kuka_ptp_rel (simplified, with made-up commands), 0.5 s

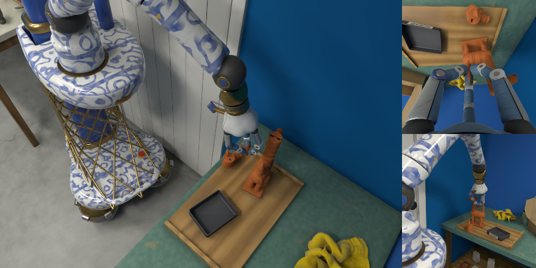R joints -6 41 17 89 -14 34 -43, 626 192 186, 28 14 -95, 29 93 22, 8, tips 0 -11 146, 10 5 147, -12 7 147. Torso joints 537. Camera 899 -218 883, -44 39 -80, 62 78 4

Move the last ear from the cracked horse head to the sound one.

PTP_REL {A1 -11.58, A2 3.92, A3 -12.89, A4 9.31, A5 -0.74, A6 -13.20, A7 20.56}
GRIP(0.0)
SET_thumb({thumb_x 0.0, thumb_y 1.4, thumb_z -0.2})
SET_middle({middle_x 0.9, middle_y -1.0, middle_z -0.6})
